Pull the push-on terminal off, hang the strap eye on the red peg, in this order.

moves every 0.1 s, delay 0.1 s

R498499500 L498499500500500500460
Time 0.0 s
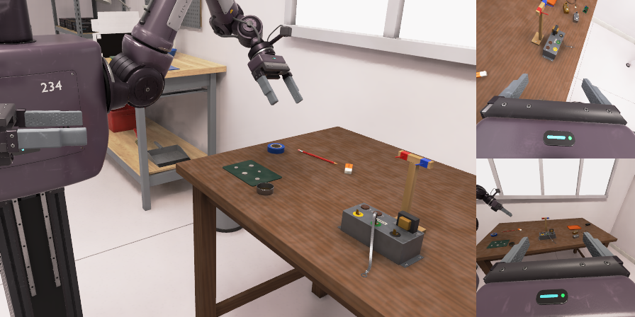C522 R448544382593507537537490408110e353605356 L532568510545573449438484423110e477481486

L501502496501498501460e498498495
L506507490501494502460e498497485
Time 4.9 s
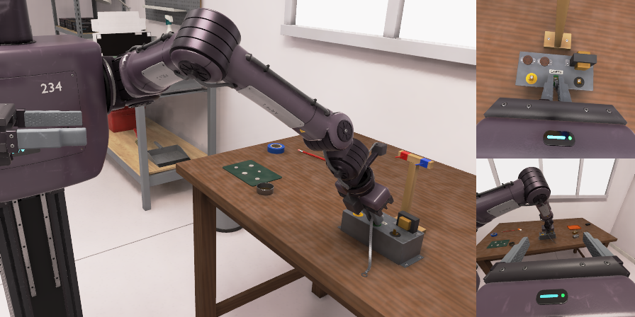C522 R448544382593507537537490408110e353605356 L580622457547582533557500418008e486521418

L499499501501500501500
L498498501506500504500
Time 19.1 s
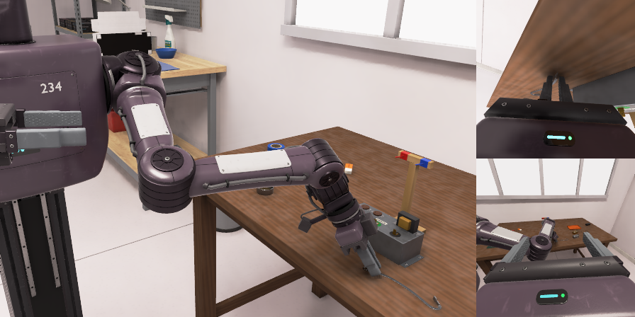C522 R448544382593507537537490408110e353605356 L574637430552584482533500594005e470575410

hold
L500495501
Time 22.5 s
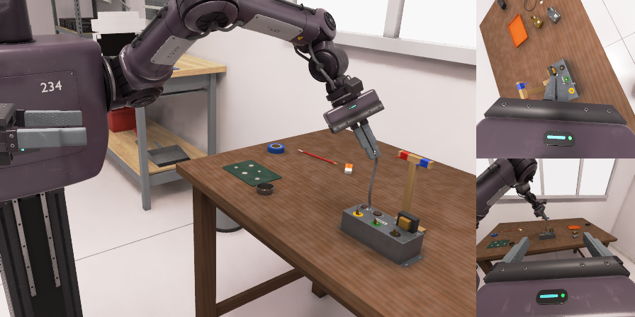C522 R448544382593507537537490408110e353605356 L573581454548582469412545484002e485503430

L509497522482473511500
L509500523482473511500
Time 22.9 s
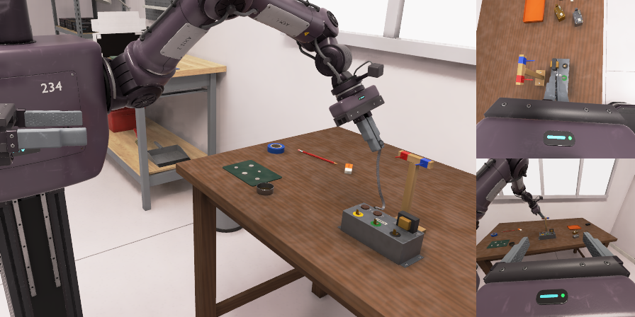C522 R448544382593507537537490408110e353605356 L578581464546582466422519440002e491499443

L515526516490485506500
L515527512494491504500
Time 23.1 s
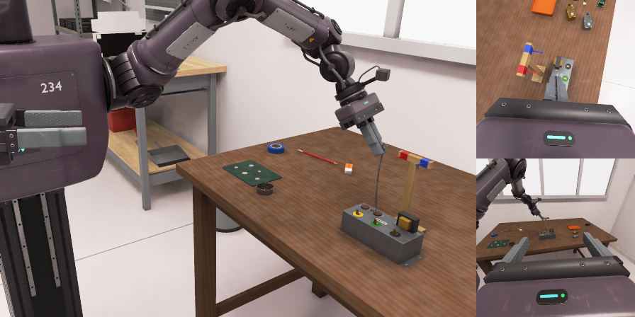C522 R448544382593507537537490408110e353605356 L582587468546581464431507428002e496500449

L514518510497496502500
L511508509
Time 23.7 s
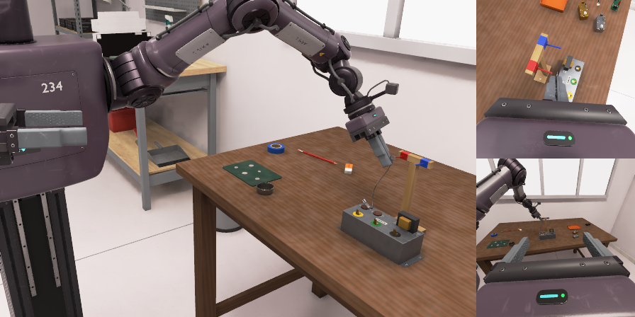C522 R448544382593507537537490408110e353605356 L588594472546581464436503423001e503506456

hold
hold
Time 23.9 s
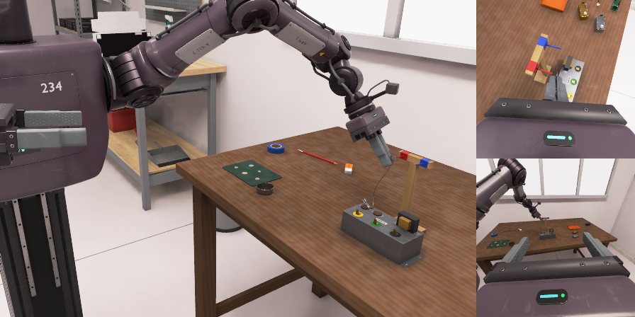C522 R448544382593507537537490408110e353605356 L588594472546581464436503423001e504506456

L501499503
L504499505
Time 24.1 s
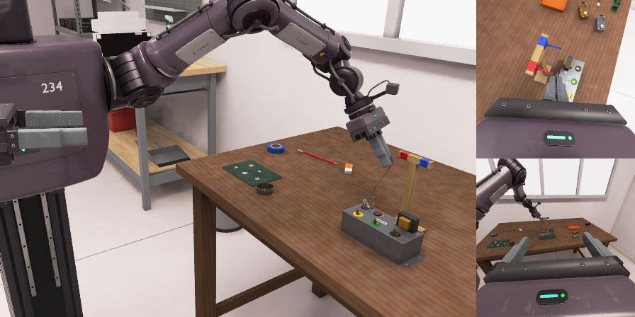C522 R449544382593507537537490408110e353605356 L588594473546581464436503424001e504506456

L506500506
L506500505
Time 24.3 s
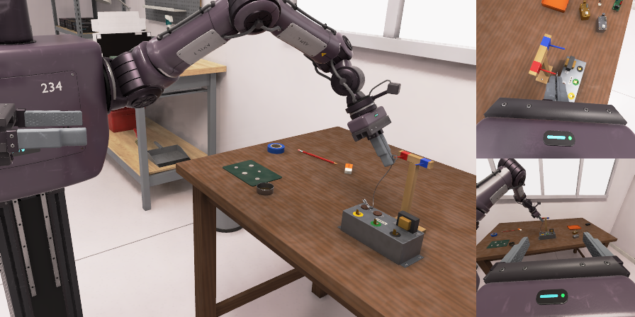C522 R448544382593507537537490408110e353605356 L590594474546581464436503424001e504506458

L506500505
L505500504
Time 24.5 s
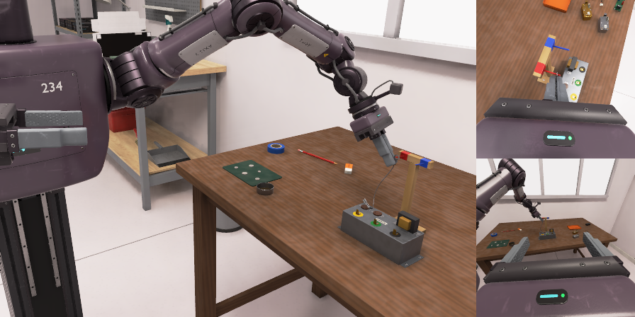C522 R449544382593507537537490408110e353605356 L592595475546581464436503424001e505507459

L502499503
hold
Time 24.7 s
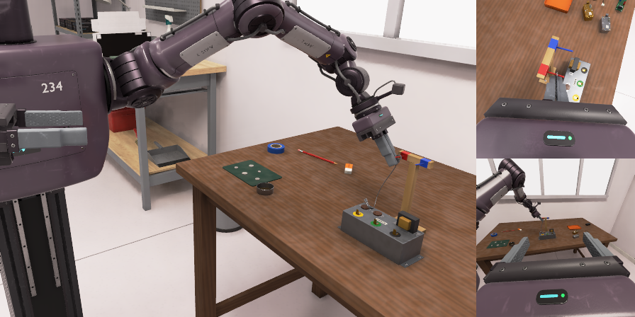C522 R449544382593507537537490408110e353605356 L593595476546581464436503424001e506508461

hold
hold
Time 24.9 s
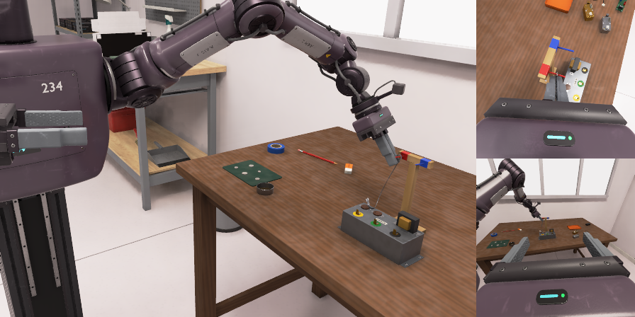C522 R449544382593507537537490408110e353605356 L593595476546581464436503424001e506508461

hold
hold
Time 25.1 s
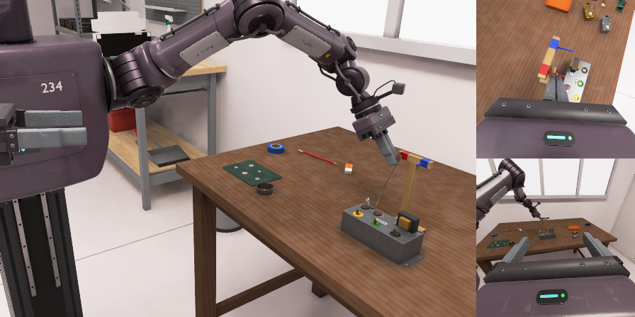C522 R448544382593507537537490408110e353605356 L593595476546581464436503424001e506508461

L499499500500500500510
L499499500500500500507
L498499500
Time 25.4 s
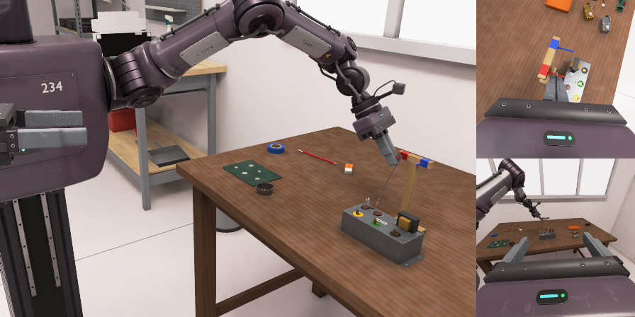C522 R449544382593507537537490408110e353605356 L593595476546581464436503424001e506508461

hold
hold
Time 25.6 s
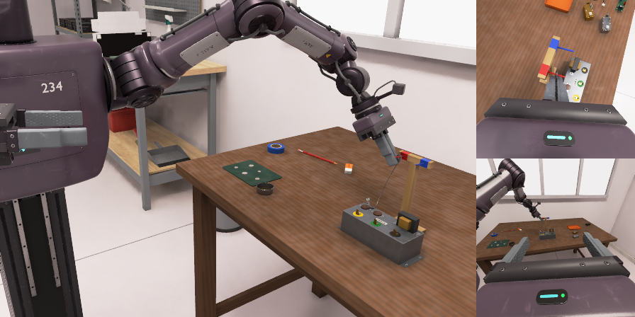C522 R449544382593507537537490408110e353605356 L593595476546581464436503424002e506508461

hold
L498497501
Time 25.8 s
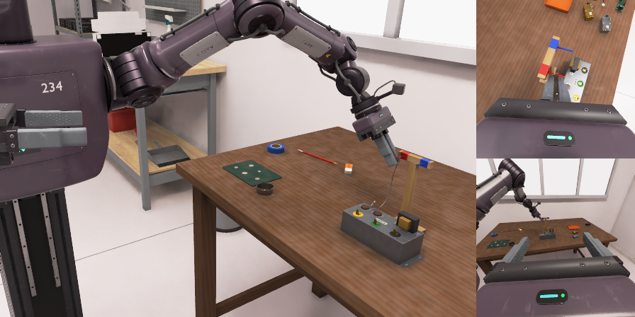C522 R448544382593507537537490408110e353605356 L593595476546581464436503424007e506508461

L494491504
L487484506
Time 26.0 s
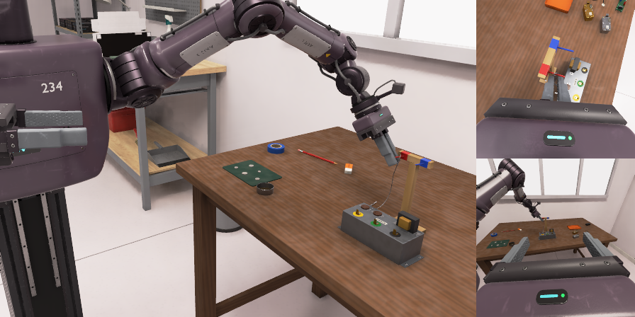C522 R449544382593507537537490408110e353605356 L593594476546581464436503424007e506508461

L477478503
L470476498e482480487
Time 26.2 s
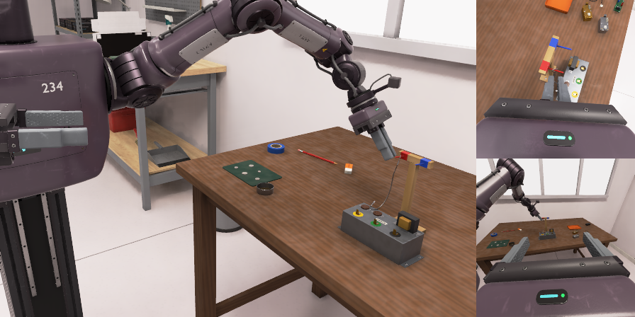C522 R449544382593507537537490408110e353605356 L591591477546581464436503423007e505506460

L467477493
L467479490
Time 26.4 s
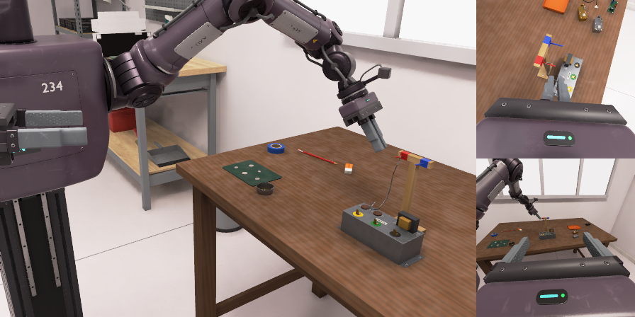C522 R448544382593507537537490408110e353605356 L582585477546581464436503423007e501501457

L474485491e480484489
L483490495e484484499
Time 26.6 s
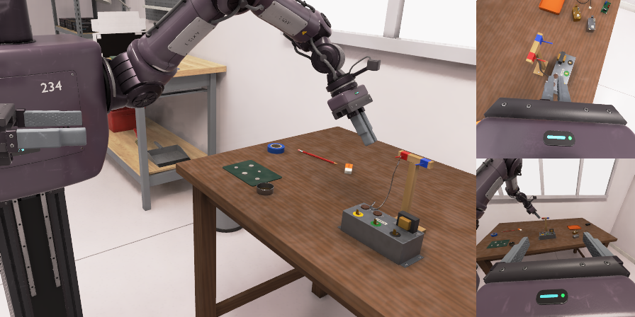C522 R448544382593507537537490408110e353605356 L576581474547581464436503423007e496497453

L491495498e491491502
hold
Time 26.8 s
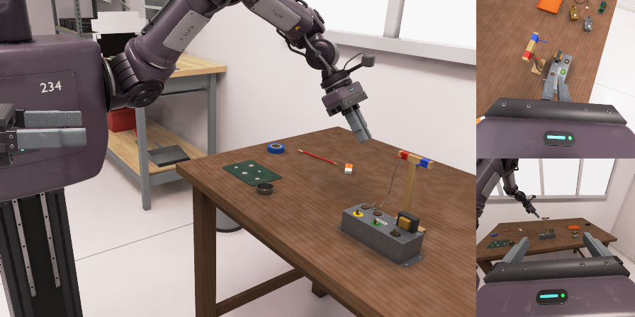C522 R448544382593507537537490408110e353605356 L573579473547581464436503423007e492494453

hold
hold
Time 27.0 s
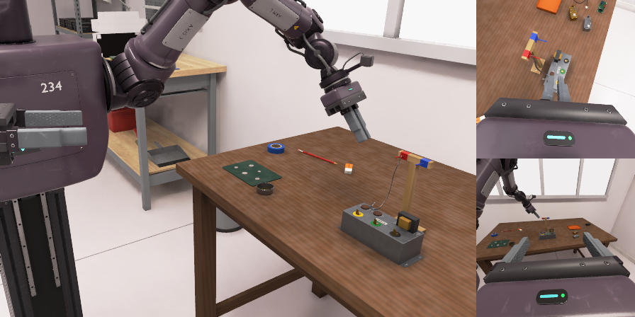C522 R448544382593507537537490408110e353605356 L573579473546581464436503424007e491493453

hold
hold
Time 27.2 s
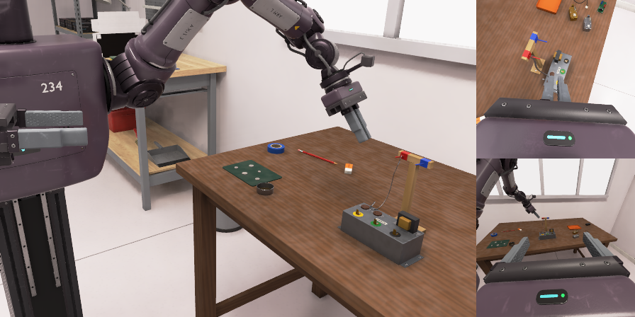C522 R449544382593507537537490408110e353605356 L573579473546581464436503424007e491493453

hold
hold
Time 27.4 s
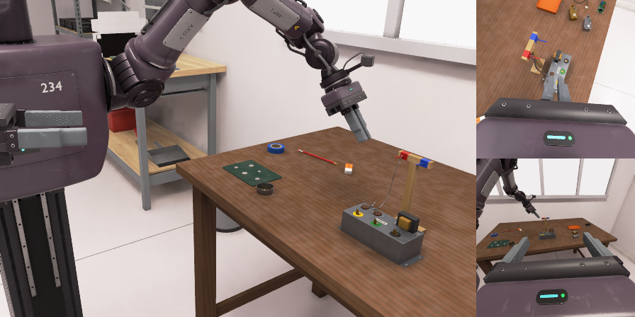C522 R448544382593507537537490408110e353605356 L573579473546581464436503424007e491493453

L498499500
hold
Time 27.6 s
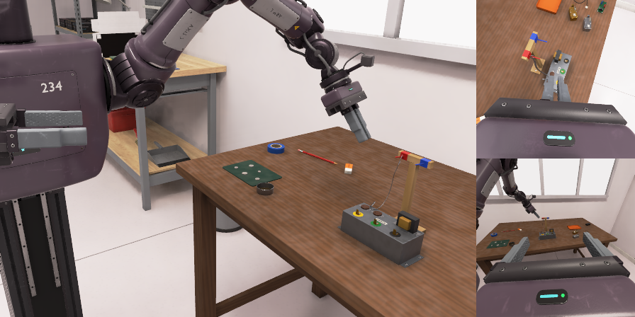C522 R448544382593507537537490408110e353605356 L573579473546581464436503424007e491493453

hold
hold
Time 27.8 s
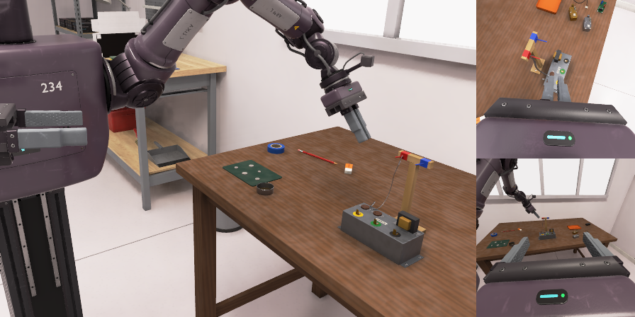C522 R449544382593507537537490408110e353605356 L573579473546581464436503424007e491493453

hold
hold
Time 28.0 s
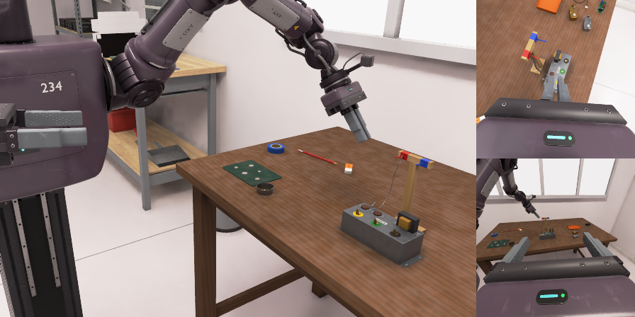C522 R448544382593507537537490408110e353605356 L573579473546581464436503424007e491493453

hold
hold
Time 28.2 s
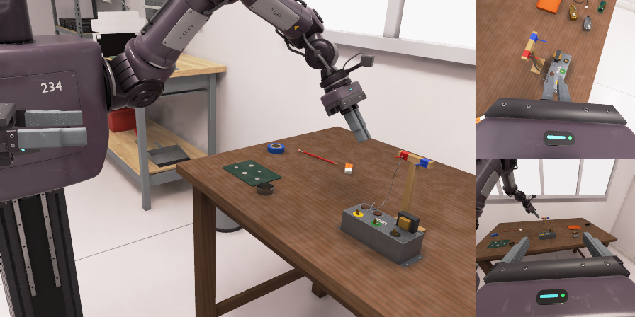C522 R448544382593507537537490408110e353605356 L573579473546581464436503424007e491493453

hold
hold
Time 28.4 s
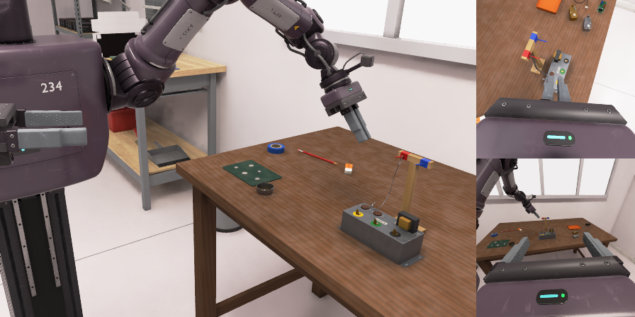C522 R448544382593507537537490408110e353605356 L573579473546581464436503424007e491493453

hold
hold
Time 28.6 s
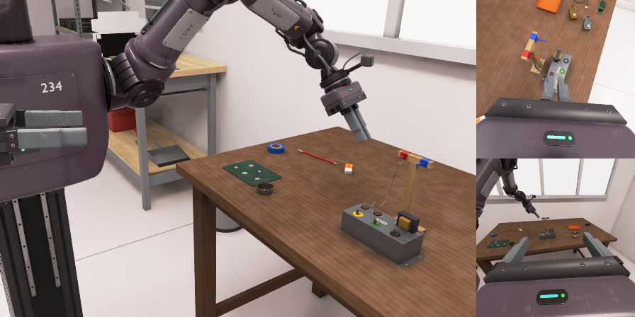C522 R448544382593507537537490408110e353605356 L573579473546581464436503424007e491493453

hold
hold
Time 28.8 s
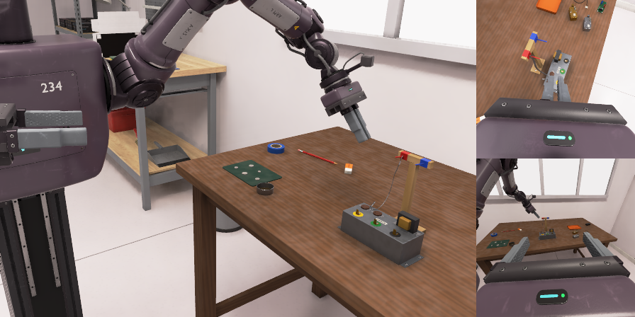C522 R448544382593507537537490408110e353605356 L573579473546581464436503424007e491493453

hold
hold
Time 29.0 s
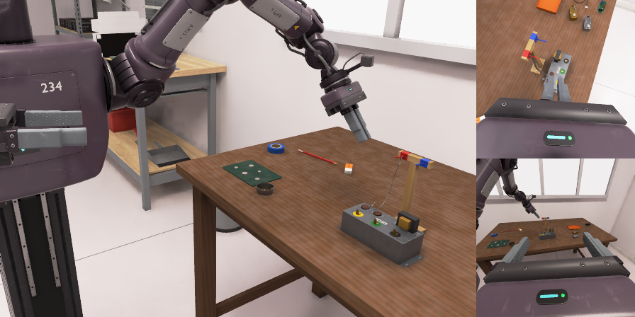C522 R448544382593507537537490408110e353605356 L573579473546581464436503424007e491493453

done
